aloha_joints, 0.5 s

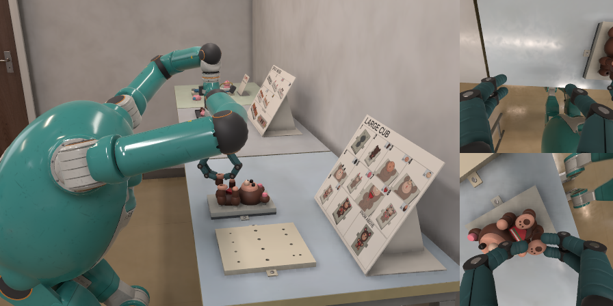R joints 129 37 -75 107 102 -89 -63, 399 48 91, 1 1 -100, -95 32 0, 19, tips 0 -20 130, 12 14 130, -12 17 131. L joints 134 100 -75 124 -62 101 -28, 386 293 194, 0 0 -100, 9 -100 0, 94, tips 0 56 146, 12 -55 147, -12 -55 147. Torso joints 347. Base. Camera 371 -1196 596, 4 95 -32, 100 -5 -2
[2.341, 1.749, -1.312, 2.164, -1.074, 1.763, -0.494, 0.75, 0.000, 0.056, 0.146, 0.012, -0.055, 0.147, -0.012, -0.055, 0.147, 2.248, 0.647, -1.314, 1.859, 1.785, -1.555, -1.106, 0.15, 0.000, -0.020, 0.130, 0.012, 0.014, 0.130, -0.012, 0.017, 0.131, 0.347, 0.000, 0.000, 0.000]

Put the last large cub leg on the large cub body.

[2.341, 1.749, -1.312, 2.165, -1.074, 1.763, -0.493, 0.75, 0.000, 0.057, 0.146, 0.012, -0.055, 0.147, -0.012, -0.055, 0.147, 2.231, 0.640, -1.326, 1.854, 1.763, -1.544, -1.111, 0.03, 0.000, -0.017, 0.129, 0.012, 0.013, 0.130, -0.012, 0.015, 0.130, 0.347, 0.000, 0.000, 0.000]
